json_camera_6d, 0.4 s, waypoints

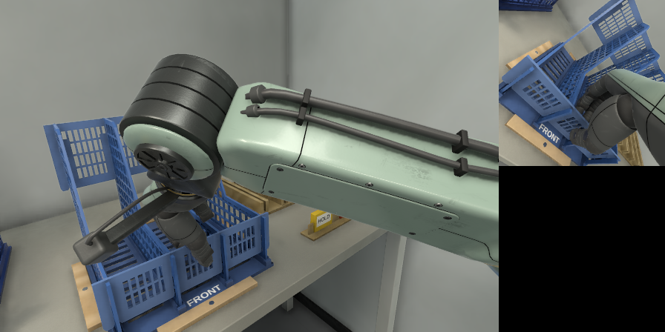R -78 120 412, 25 79 56, -61 -31 73, 22, tips 19 35 148, 30 76 150, 8 76 150, -13 50 76. Camera 325, -5 -95 -31
{"arm": {"position": [-0.078, 0.120, 0.412], "rotation": [-0.749, 0.524, -0.406, -0.613, -0.314, 0.725], "gripper": 0.022, "thumb": [0.019, 0.035, 0.148], "index": [0.030, 0.076, 0.150], "middle": [0.008, 0.076, 0.150], "ring": [-0.013, 0.050, 0.076]}}

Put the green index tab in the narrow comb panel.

{"arm": {"position": [-0.075, 0.069, 0.399], "rotation": [-0.750, 0.515, -0.415, -0.612, -0.305, 0.729], "gripper": 0.030, "thumb": [0.019, 0.031, 0.148], "index": [0.030, 0.081, 0.150], "middle": [0.008, 0.081, 0.150], "ring": [-0.013, 0.049, 0.079]}}
